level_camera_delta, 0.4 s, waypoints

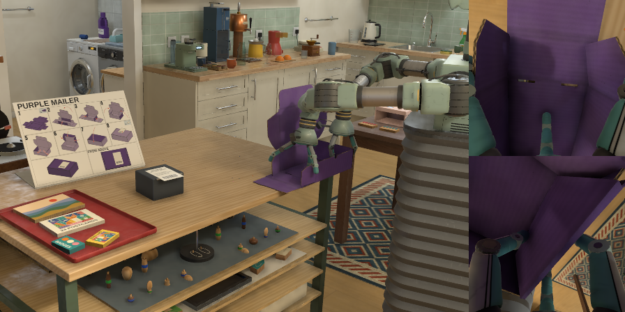R 423 664 2135, -4 100 -4, 67 5 74, 59, tips 0 -41 147, 31 18 147, -31 18 147. L 254 664 1977, -13 98 -17, -98 -11 14, 142, tips 0 107 128, 93 -55 130, -57 -33 148. Base. Camera 1587, 1 30 95, 100 -3 0

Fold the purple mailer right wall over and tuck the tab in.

R499500500502500498490t500499500i492496500m507497500 L499517494494500503500t500500500i506497494m505504502 B500500500
